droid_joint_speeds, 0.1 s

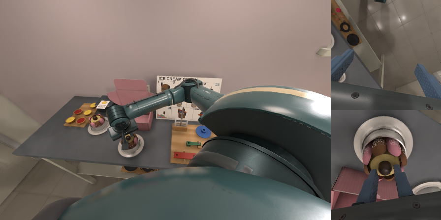R joints 65 36 -85 112 53 -88 86, 437 -123 99, 26 -6 -96, 18 98 -1, 28. L joints 117 63 -82 128 121 -106 71, 300 230 386, 0 0 -100, 0 100 0, 110. Torso joints 469. Base. Head -43 45. Camera 89 -56 580, 52 -49 -70, -69 -73 0

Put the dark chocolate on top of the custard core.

[0.28, 0.06, 0.25, 0.22, 0.38, -0.30, -0.17, 0.74, 0.00, 0.00, 0.00, 0.00, 0.00, 0.00, 0.00, 0.00, 0.000, 0.000, 0.000, 0.00, 0.00, 0.00]
